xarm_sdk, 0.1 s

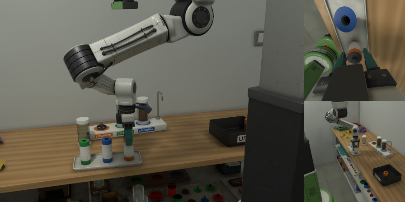R 583 129 95, 0 0 -100, 94 -33 0, 54. Base. Camera -515 594 613, 85 -45 -28, -47 -88 -2
arm.set_servo_cartesian([583.0, 128.8, 94.9, 180.0, -0.1, 70.9])
arm.set_gripper_position(491)
base.move(0.0, 0.0, 0.0)

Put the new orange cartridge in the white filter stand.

arm.set_servo_cartesian([583.1, 128.8, 86.6, 180.0, -0.2, 70.9])
base.move(0.0, -0.1, 0.0)
